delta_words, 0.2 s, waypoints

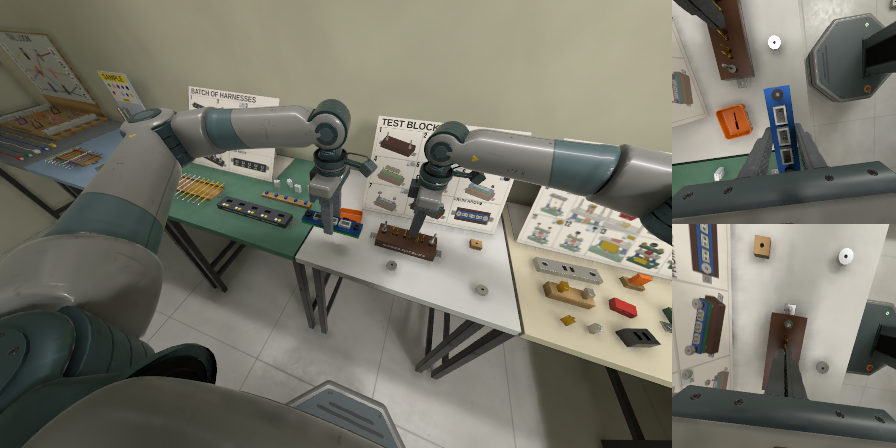R 219 473 420, 0 100 -1, -35 -1 -94, 1. L -11 431 411, 0 100 0, -36 0 -93, 40. Camera 1319, 0 73 69, 100 0 0

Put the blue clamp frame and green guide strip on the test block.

R down 4 tipleft 1 close 1 L up 1 away 1 tipaway 0 close 11
